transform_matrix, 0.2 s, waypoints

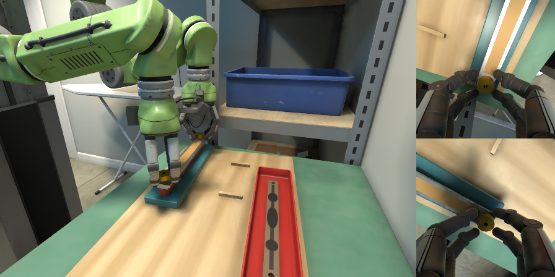R 437 -156 72, 0 0 -100, 45 -89 0, 22, tips 19 -19 146, 18 19 147, -18 19 147, -18 -18 147. L 457 73 72, 0 0 -100, -97 -23 0, 22, tips 19 19 146, 18 -19 147, -18 -18 147, -18 18 147. Base. Camera 598 -518 297, -18 91 -37, 98 19 -1
right matrix: 0.894 0.449 -0.004 0.437 0.449 -0.894 -0.001 -0.156 -0.004 -0.001 -1.000 0.072; gripper: 0.022; thumb: 0.019 -0.019 0.146; index: 0.018 0.019 0.147; middle: -0.018 0.019 0.147; ring: -0.018 -0.018 0.147
left matrix: 0.234 -0.972 0.002 0.457 -0.972 -0.234 -0.002 0.073 0.002 -0.001 -1.000 0.072; gripper: 0.022; thumb: 0.019 0.019 0.146; index: 0.018 -0.019 0.147; middle: -0.018 -0.018 0.147; ring: -0.018 0.018 0.147
base: 0.000 0.000 0.000

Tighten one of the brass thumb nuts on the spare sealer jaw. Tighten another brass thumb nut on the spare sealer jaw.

right matrix: 0.893 0.451 -0.004 0.437 0.451 -0.893 -0.001 -0.156 -0.004 -0.001 -1.000 0.072; index: 0.018 0.019 0.146; middle: -0.018 0.019 0.146
left matrix: 0.231 -0.973 0.001 0.457 -0.973 -0.231 -0.002 0.073 0.002 0.000 -1.000 0.072; gripper: 0.021; thumb: 0.019 0.019 0.147; index: 0.018 -0.019 0.146; middle: -0.018 -0.019 0.146
